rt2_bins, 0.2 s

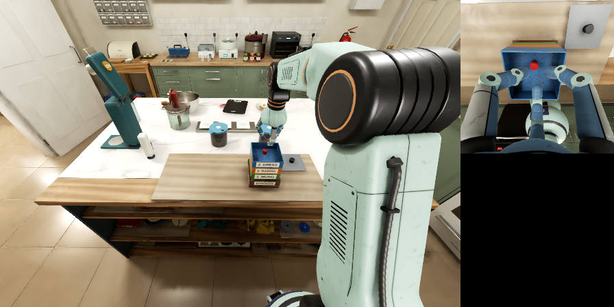R 493 -177 215, 7 -4 -100, -81 -59 -4, 27, tips 0 -22 146, 19 11 147, -19 11 147. Base. Camera 49 178 629, 68 -29 -67, -39 -92 0

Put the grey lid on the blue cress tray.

0 126 107 134 118 110 128 191 128 123 128 133 130 128 123 130 128 128 128 128
